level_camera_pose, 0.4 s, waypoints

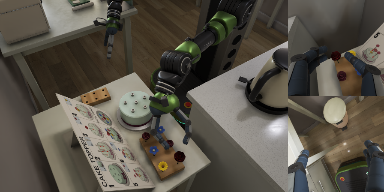R -172 702 878, -24 92 -31, -17 27 95, 126, tips 0 -75 146, 12 74 147, -12 74 147. L 90 603 332, 27 49 -83, -95 27 -15, 40, tips 0 29 146, 12 -28 147, -12 -28 147. Base. Camera 730, 0 77 64, 100 0 0
R457676470476592469483527595126t500500500i500500500m500500500 L522651333527549417405527485040t500500500i500500500m500500500 B500500500

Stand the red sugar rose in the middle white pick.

L525652329533547418406525477040
